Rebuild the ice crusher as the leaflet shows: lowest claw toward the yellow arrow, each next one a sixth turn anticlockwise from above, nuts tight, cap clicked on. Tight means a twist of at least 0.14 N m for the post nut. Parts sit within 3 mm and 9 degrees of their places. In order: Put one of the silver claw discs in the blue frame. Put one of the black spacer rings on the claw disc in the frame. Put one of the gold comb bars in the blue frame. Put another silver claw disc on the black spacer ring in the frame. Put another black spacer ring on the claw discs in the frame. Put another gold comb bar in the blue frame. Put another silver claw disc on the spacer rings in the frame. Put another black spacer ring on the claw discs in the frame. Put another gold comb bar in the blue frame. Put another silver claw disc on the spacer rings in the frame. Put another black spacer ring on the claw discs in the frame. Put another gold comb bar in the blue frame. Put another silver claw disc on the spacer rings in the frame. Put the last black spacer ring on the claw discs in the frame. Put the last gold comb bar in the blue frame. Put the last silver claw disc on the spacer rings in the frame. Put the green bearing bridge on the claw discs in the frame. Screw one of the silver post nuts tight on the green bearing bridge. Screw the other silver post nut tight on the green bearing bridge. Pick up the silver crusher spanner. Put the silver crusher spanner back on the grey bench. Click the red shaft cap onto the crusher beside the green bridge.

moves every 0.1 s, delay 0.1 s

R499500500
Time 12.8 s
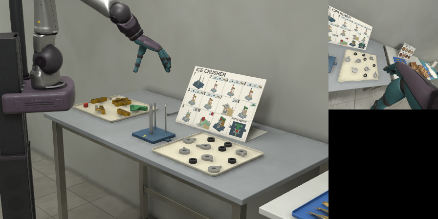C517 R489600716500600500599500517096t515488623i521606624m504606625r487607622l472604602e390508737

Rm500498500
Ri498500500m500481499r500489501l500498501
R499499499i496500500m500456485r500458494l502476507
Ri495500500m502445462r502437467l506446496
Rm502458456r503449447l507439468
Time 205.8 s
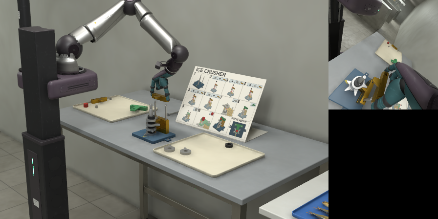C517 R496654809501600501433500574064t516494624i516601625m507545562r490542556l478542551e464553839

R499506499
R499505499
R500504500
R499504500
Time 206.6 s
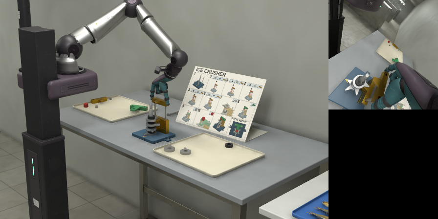C517 R497658809501600501433500574064t516493624i516600625m507545562r490542556l478542551e465556839

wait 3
Rt500531502i501467503
R499498499
hold
hold
R500498501496500505500
R501499502491500510500
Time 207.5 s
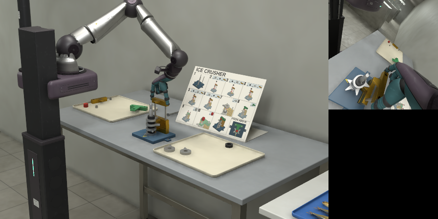C517 R497657809498600499433500574064t515493624i516601625m507545562r490542556l478542551e465556839

R502500503487500514500
R502501502486500515500
R501501502486500515500
R501502502486500515500
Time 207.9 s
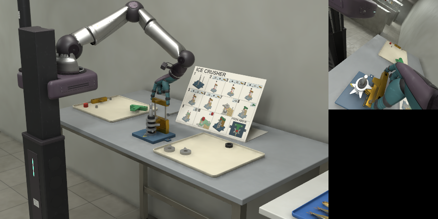C517 R497658810480596482433499574064t515493624i516601625m507545562r490542556l478542551e467563843

R501502502486500515500
R501505501487500514500
R500516501491500509500
R500528500
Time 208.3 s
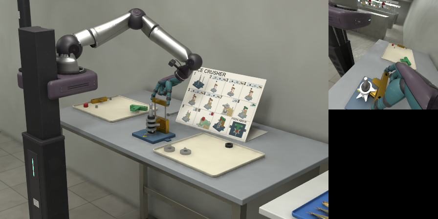C517 R497658810466589470433499574065t516493624i517601626m507545562r490542556l478542551e469572844

R499539500
R500539500500500500500
R500530501
R500519501
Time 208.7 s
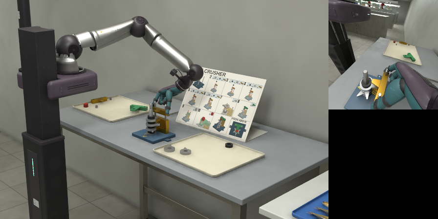C517 R497672810464588469433500575065t517493624i517600626m507545562r490542556l478542551e472581844

R500509500
hold
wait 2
R500501500t499516502i499484503
R500500500t499500500i500499500
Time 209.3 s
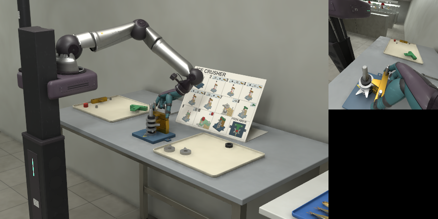C517 R497674810465588469433500575065t517493624i517601626m507545562r490542556l478542551e473582843

Rt500498500i500502500
R500496500t500496499i500503499
R500488500
R499476500
